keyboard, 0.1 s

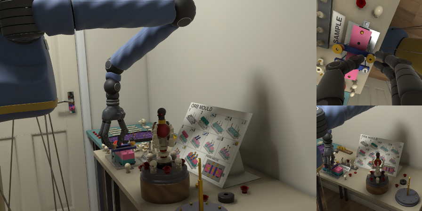R -225 400 1527, -3 100 -2, -78 -3 -62, 26, tips 0 -25 176, 15 24 178, -15 23 178. Base. Camera 505, -1 15 99, 100 5 0

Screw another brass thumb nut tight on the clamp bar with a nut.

> q11 x1
